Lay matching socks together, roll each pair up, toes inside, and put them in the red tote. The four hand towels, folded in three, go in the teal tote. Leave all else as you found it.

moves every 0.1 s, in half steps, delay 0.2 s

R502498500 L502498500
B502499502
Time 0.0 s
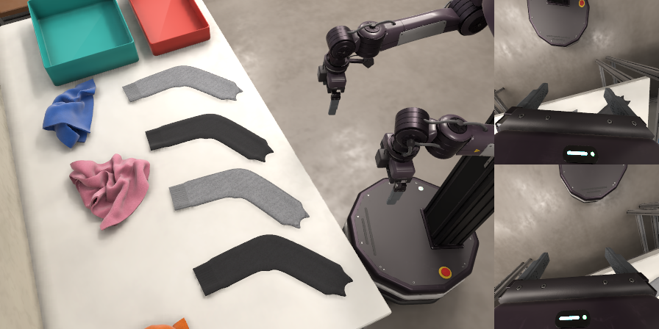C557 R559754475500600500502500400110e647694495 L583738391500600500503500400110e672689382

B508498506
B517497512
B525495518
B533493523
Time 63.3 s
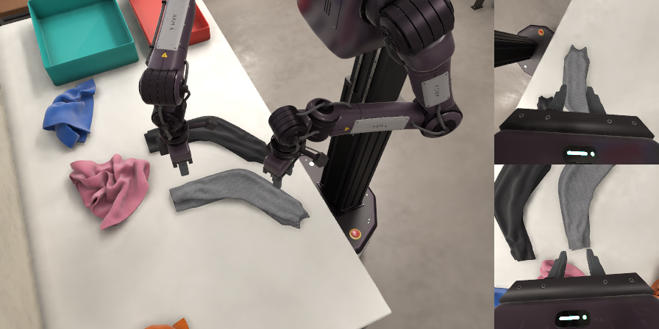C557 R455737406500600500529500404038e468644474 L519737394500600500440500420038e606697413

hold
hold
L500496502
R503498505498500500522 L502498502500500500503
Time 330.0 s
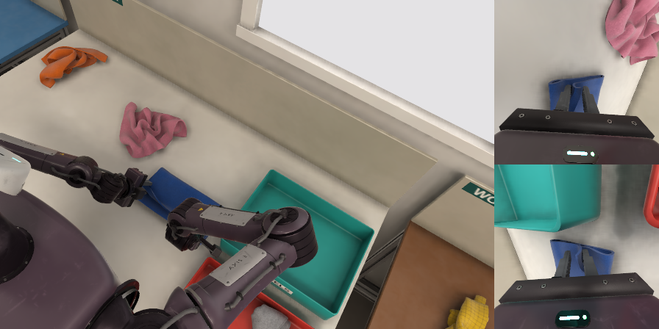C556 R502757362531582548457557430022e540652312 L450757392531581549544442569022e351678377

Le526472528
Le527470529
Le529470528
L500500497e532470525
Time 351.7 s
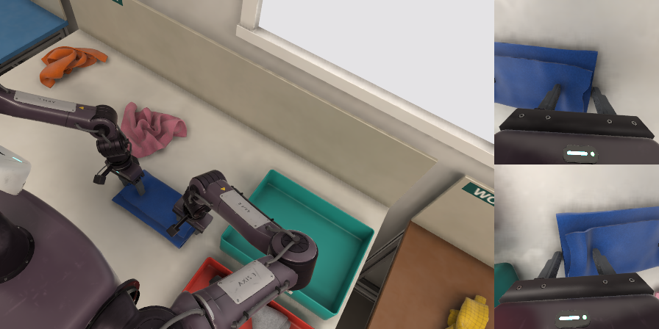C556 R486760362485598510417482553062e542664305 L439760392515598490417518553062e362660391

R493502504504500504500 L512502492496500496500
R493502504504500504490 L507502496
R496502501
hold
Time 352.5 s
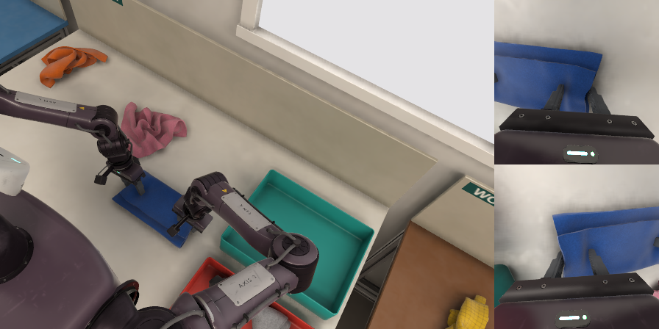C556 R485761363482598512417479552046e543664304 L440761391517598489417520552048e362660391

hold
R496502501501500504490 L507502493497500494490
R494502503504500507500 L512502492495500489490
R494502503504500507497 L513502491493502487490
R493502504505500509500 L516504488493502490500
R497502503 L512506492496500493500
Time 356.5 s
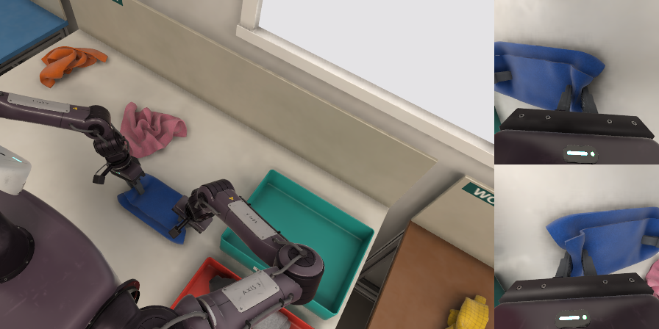C556 R482760365473594518420467551018e545666299 L443760389528594483420533551018e358661389

R500500497500500500491 L500500497500500500493
L500502497500500500493
R501502499500500500493 L499502499501500501494
R501502499500500500493 L499502499501500501494
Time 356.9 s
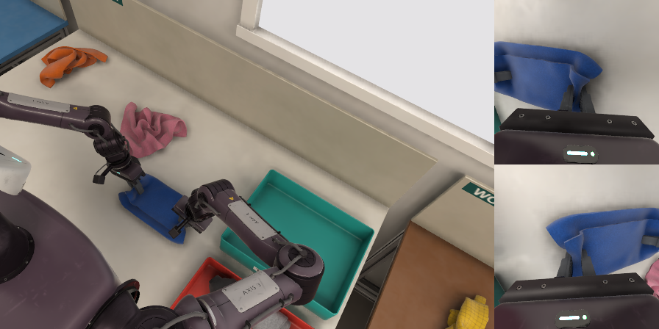C556 R482760365472594518421467551014e545666299 L443760390528594483420533551012e358661389

R503502497500500500493 L500502497500500500494
hold
hold
R500496497 L497496497
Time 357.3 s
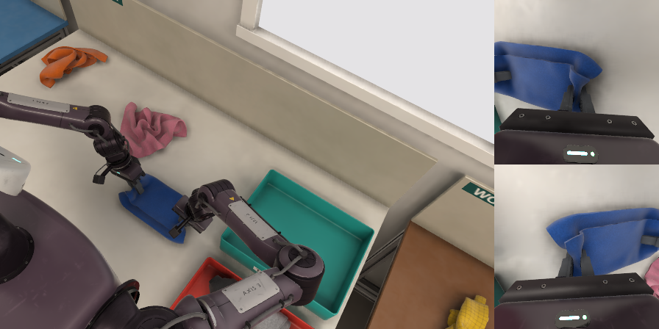C556 R482760365472594518421466551013e546666299 L443760390528594483421533551012e358661389

R500488497 L497488497
R501480499 L500478497
R501472499 L500470497
R500468497 L500466497
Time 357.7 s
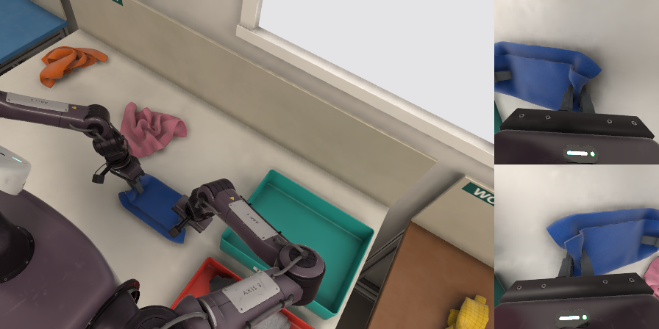C556 R482759364472594518421467551013e546666299 L443759389528594483421533551012e358660389

R500468497 L499466499
R500468497 L500468497
R500468497 L501470499
R501474499 L501474499
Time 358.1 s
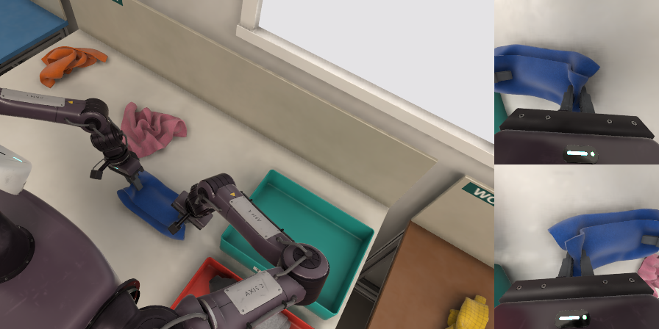C556 R482753365472594518421467551013e547663298 L443752389528594483420533551012e356658388

R500482497e501486504 L500480497
R500490497
L499496499
hold
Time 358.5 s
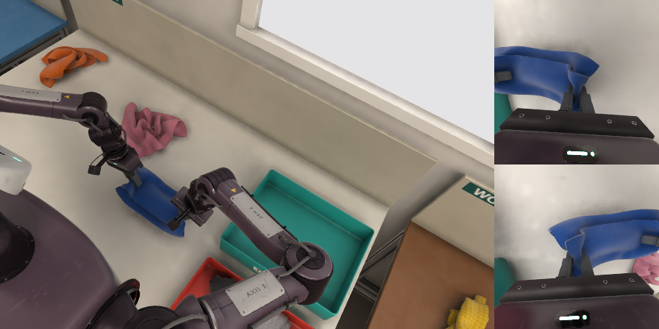C556 R482747365472594518421467551013e548661298 L443747389528594483420533551012e355656388

hold
L500498497501500501500
R502494496 L500494497
R503476497500500497500 L501478499
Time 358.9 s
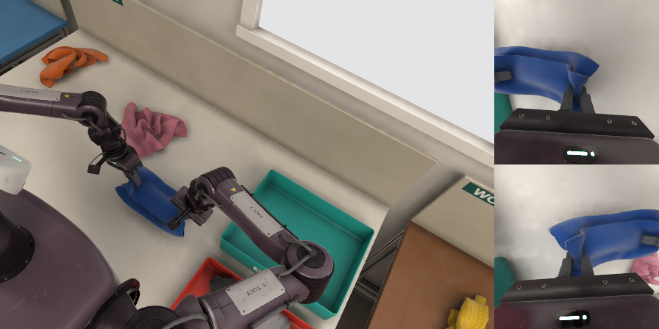C556 R482747365472594518421467551013e548660298 L443747389528594483420533551012e355656388

R504456499502500496500 L503456497503500500500
R509432497503498494500 L509432497506500500500
R516418496503498492500 L516418496508500500500e507474507
R523424495503500492500 L521424496508500500500e517470512
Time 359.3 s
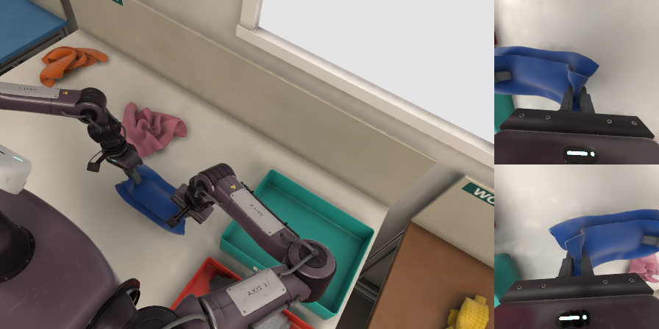C556 R482742365473595518420468551013e548658298 L444742390528595484420532551012e354655388

R527440497502500493500 L527438497507502502500e525478515
R534458498503500492500e509466489 L533458497510502502500
R540472498502500490500e509474486 L540472498510500502500
R550478497503500489500e508482485 L551478499510498502500
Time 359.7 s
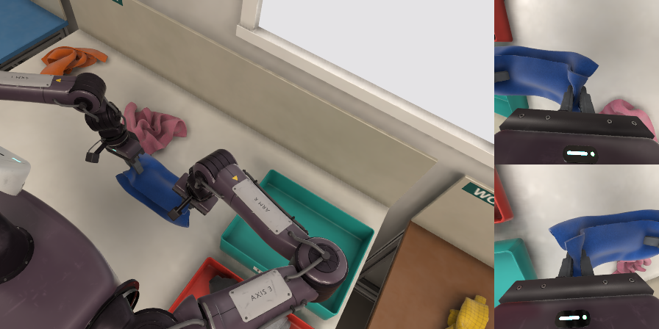C556 R487726365479595521418471550013e551650296 L448726389528595489420529553012e356649390

R561482498503500489500e511484479 L559482499513498502500
R572484498503502489500e512484475 L572484498513500502500
R582486500503502489500 L582486500513500502500
R592488499503500489500 L591488500513498502500
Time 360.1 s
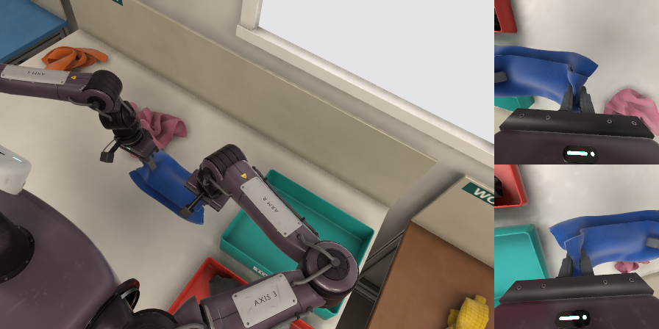C556 R497721365486596523416476549013e553645292 L459721390527596497420524554012e367648394

R595492499503500489500 L593492497513498502500
R582494500502502490500 L581494498510500502500
R559496499502502493500 L559498499507500502500
R528496498 L527498499
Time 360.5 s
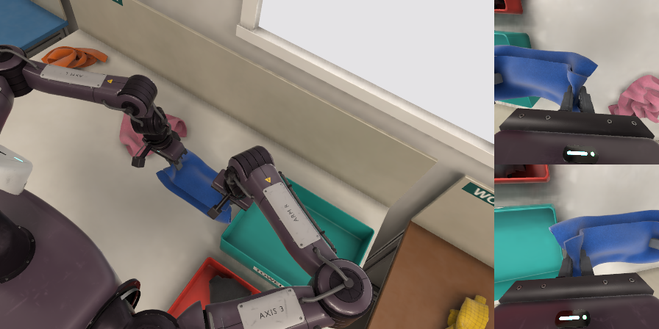C556 R519719366494596526415482549013e556642282 L481719390525597506419518556011e393646398

R504498499500500497500
L494498500501500499500
hold
R499498499
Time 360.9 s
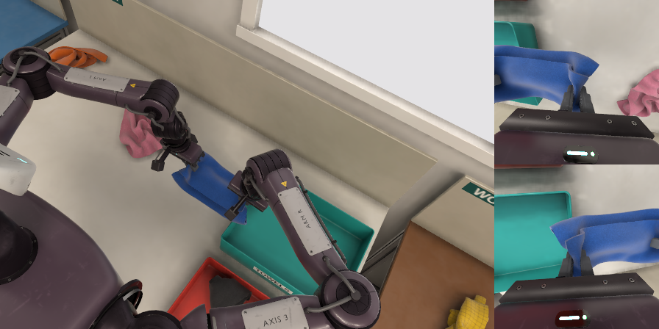C556 R526719366496596527415483550013e557642280 L487719390525597508419516556011e398646397

hold
hold
R499498499
B500498500
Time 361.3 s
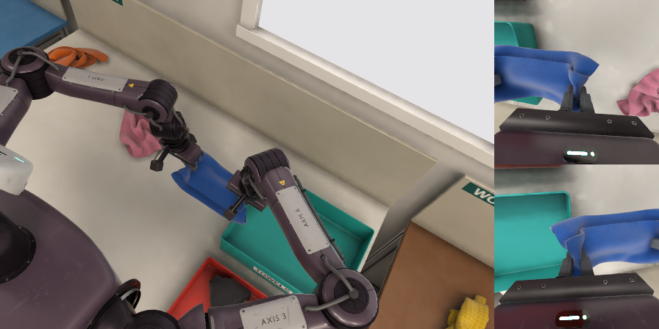C556 R525719366497596526415483550013e557642280 L487719390525596508419516556011e398646397

B500491500
B499480500
B499468500
B498458500
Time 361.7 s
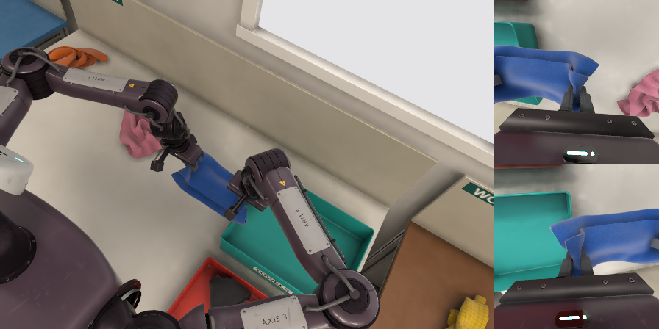C556 R526718365497596526415484550013e558642280 L488719390525596508419517556011e399646396

B498450500
B498446500
B498445501
B498446501
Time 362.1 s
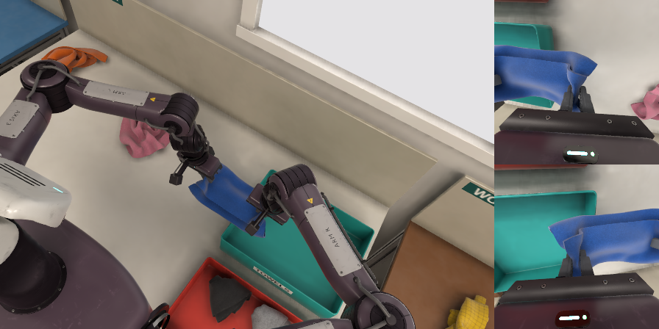C556 R541718355497596526415483550013e572642269 L502719379525596508419516556011e414646386

B499449501
B499455500
L496498501 B498463500
B499474500
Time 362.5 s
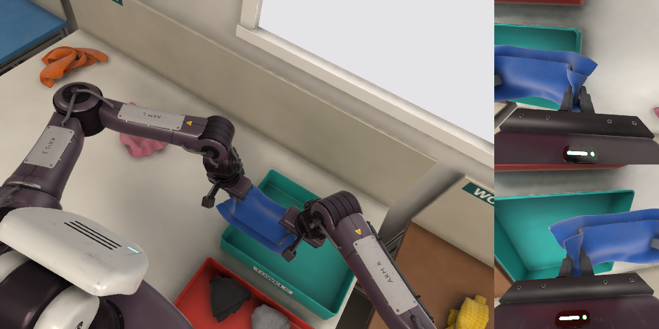C556 R561718342496596527415483549013e592642257 L522719366525596508419516556011e433646373

B500486500
hold
hold
hold
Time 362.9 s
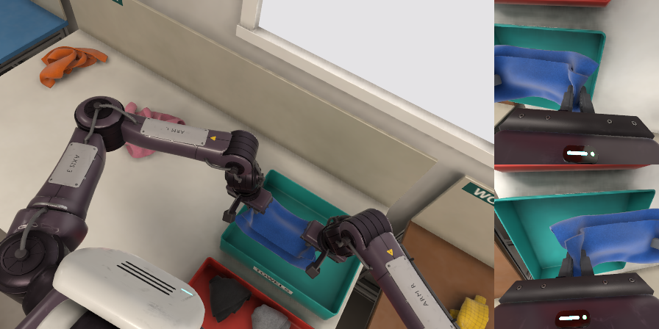C556 R571719334496596527415483549013e602642250 L533719359525597509419516556011e442646366

hold
hold
hold
hold
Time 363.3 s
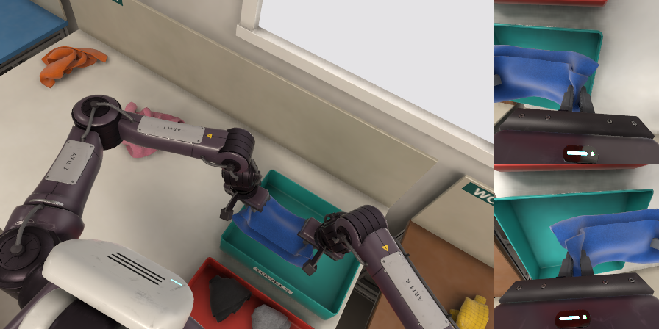C556 R570718335497596526415484549013e602642250 L532719360525596508419517556011e443646366

hold
hold
R515500510 L515500510
R539502521 L538502522
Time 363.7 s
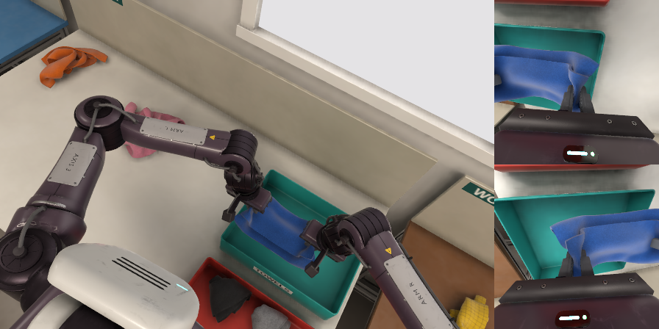C556 R571719335496596527415483549013e602642250 L532719359525596508419516556011e443646366

R561510533499500499500 L560508534501500501500
R574516541 L572514542503500503500
R572520542499502496500 L569520542
R563522537 L561522539
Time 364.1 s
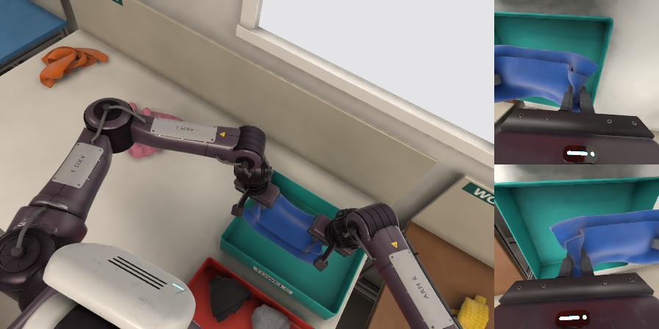C556 R578720340497596526415484549013e602643252 L540720364525597508419516556011e450646365

R549524531499502496500 L547522533503500500500
R537526525e486504541 L534526528504498502500
R528532524 L526534525
R522540520500500497500 L521542522
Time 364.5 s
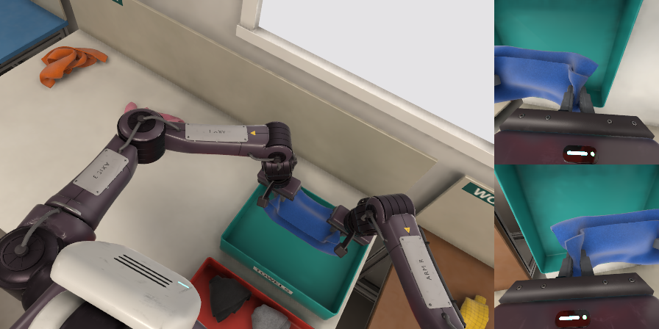C556 R593725349498597525415485550013e599645258 L554725373523597509418514556011e465647360

R516550517 L515550519
R514554515 L511554517
R508552509 L505552511
R503546506 L501548504
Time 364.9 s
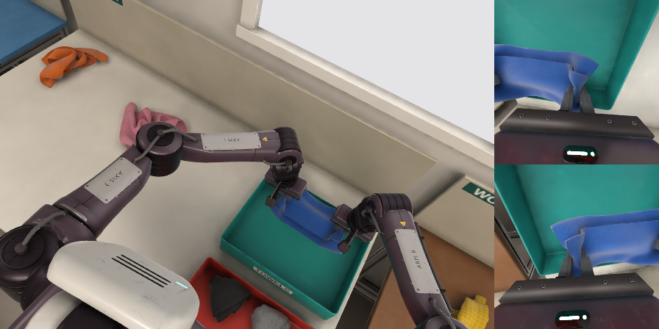C556 R599734354499597525415486551013e596648265 L560734378523597510418514555011e473651355

R501538501 L499540501
R499532499 L496532498
R497526497 L496528498
R496526496 L494526497
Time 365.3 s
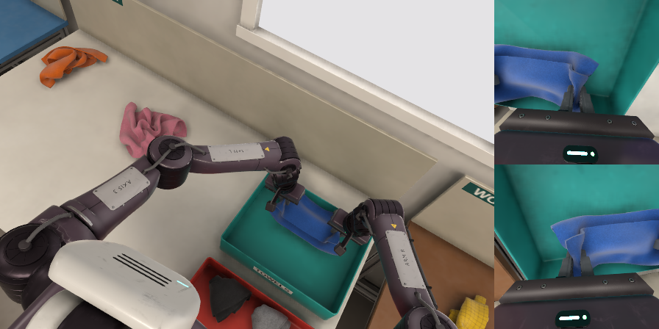C556 R600746356499597524415487551013e594653268 L562746381523597510418513555011e477657351

R496522496 L493522496
R495520494 L490520493
R492518491 L489518491
R490516490 L488516490
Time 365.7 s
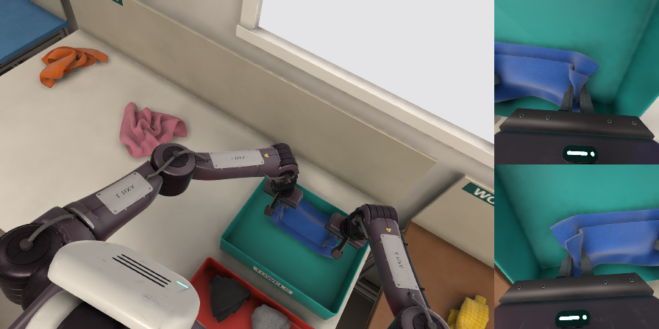C556 R600752355499597525415487551013e593656269 L562752380523597510418514555011e479660349

R492512488 L489512488
R493508490e498500504 L490508493
L492502494e506498497
R497498497 L494498497
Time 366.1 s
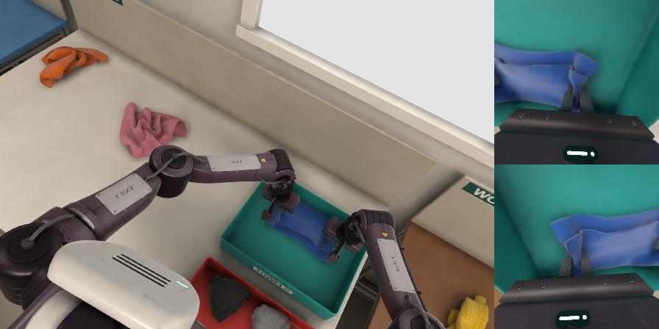C556 R599756354499597525415487551013e593658268 L560756378523597510418513555011e477663350

hold
hold
hold
hold
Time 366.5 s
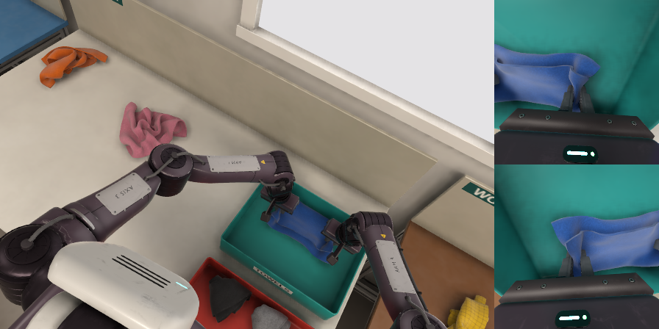C556 R599756353499597525415486551013e594658268 L560756378523597510418514555011e477662350

L493498498
hold
L493498498
hold
hold
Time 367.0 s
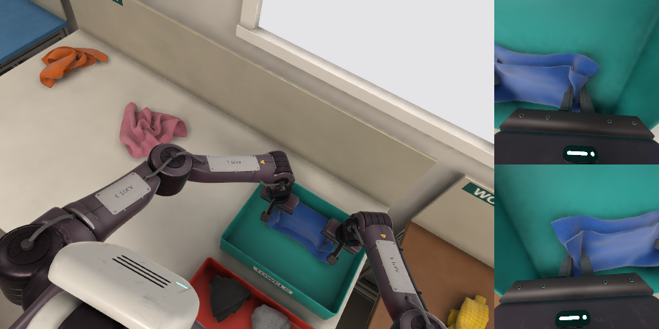C556 R599756353499597525415486551013e594658268 L560756378523597510418514555011e477662351

hold
R502498496497500500500 L493498501499500501500
R504498496496500501500 L491498503497500503500
R507500496496500501500 L491498505497500503500
R507500493 L490500507497500503500
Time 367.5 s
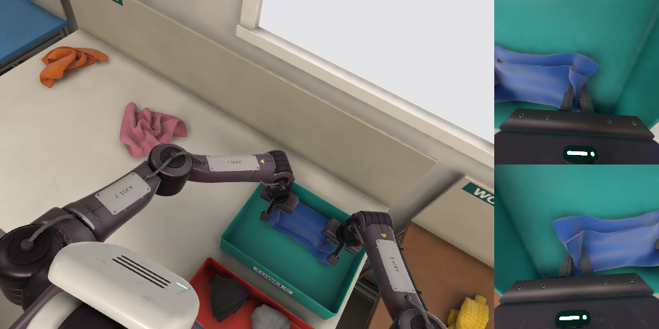C556 R599756353499597524415486551013e593658268 L560756378523597509418514555011e477662351

L490500504498500504500
R504498493 L489498502
hold
hold
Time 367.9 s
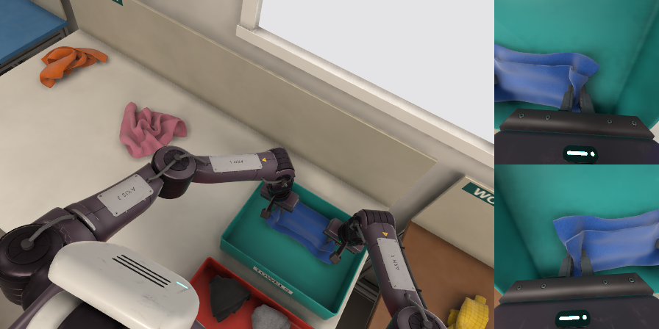C556 R599756353497597523415485551013e593658269 L560756378522597506418515555012e479662349

R509498492497502497540 L484500507503500503540
R513498488496502496540 L481500509504500504540
R519498485493502493540 L474498513504498507540
R523498481493502490540 L470496517507498510540
R516496488495502491540 L477494511507498507532
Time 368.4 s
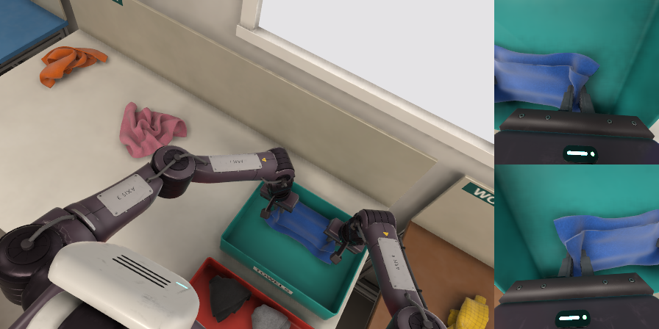C556 R600756353497597523415486551013e593658269 L559756379521597507418514556015e478662349

R515496486493502493539 L480496508505498506500
R509496489495500494500 L480496508503498506500
R504496493497500494500 L484496504503500506500
R502496496
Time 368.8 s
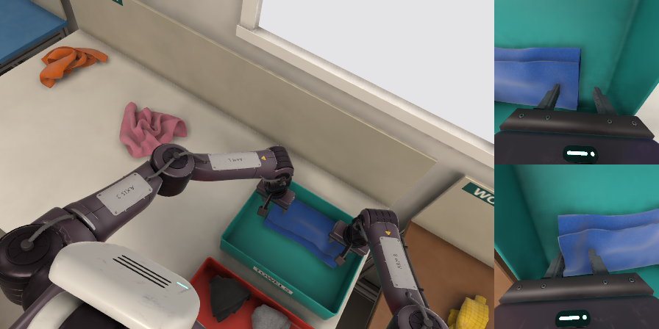C556 R605756350503598518415493553053e593657269 L554756382515598511416507555065e478661350

hold
L496498498
hold
hold
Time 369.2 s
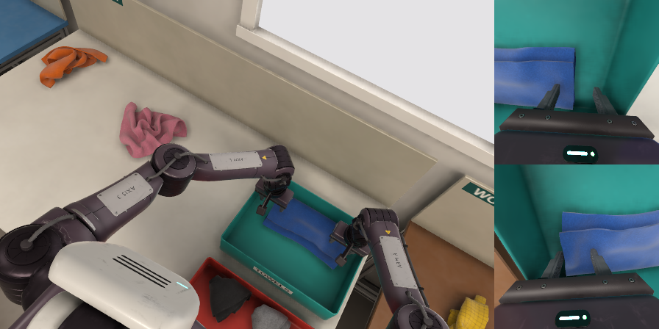C556 R606756349505598517415496553060e593656270 L553756383513598512416504555065e479661350

hold
R497498497
hold
hold
L496498496
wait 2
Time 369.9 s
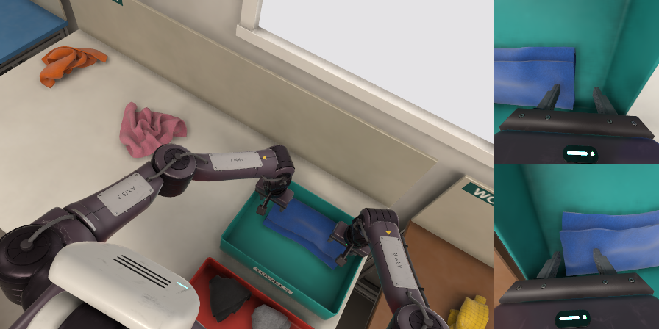C556 R606756349505598517415496553064e593656269 L553756383513598512416504555065e479661349

hold
R496492498 L494492497
R494484500 L494484497
R493474501 L496472496
R492466500 L496466493
